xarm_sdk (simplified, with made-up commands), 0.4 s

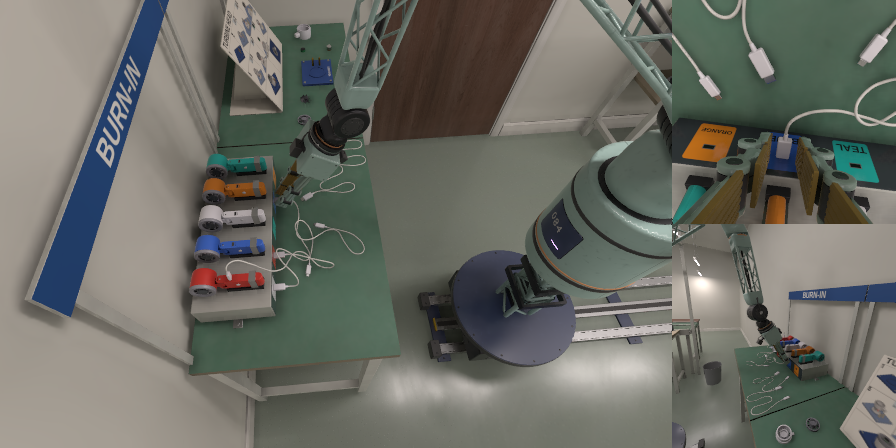R 870 -182 69, 53 0 -85, 0 100 0, 30. Base. Camera 762 433 892, -4 -52 -85, -100 8 -1
arm.set_servo_cartesian([869.6, -181.9, 68.8, 180.0, 31.8, 179.7])
arm.set_gripper_position(145)
base.move(0.0, 0.0, 0.0)

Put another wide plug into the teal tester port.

arm.set_servo_cartesian([847.7, -189.0, 103.9, 180.1, 31.9, 184.1])
